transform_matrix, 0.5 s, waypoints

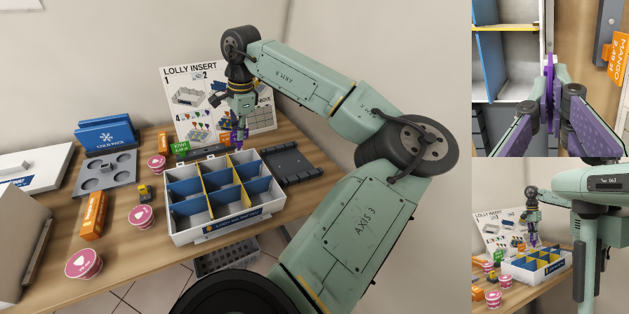R 697 -20 129, 0 0 -100, 94 33 0, 3. Base. Head -1 44. Camera 238 -1 476, 72 -1 -70, -2 -100 0
matrix: -0.327 0.945 0.003 0.697 0.945 0.327 0.002 -0.020 0.001 0.003 -1.000 0.129; gripper: 0.003
base: 0.000 0.000 0.000
head: -0.016 0.769

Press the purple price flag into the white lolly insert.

matrix: -0.333 0.943 -0.002 0.698 0.943 0.333 0.002 -0.019 0.002 -0.002 -1.000 0.116; gripper: 0.000
head: -0.017 0.766
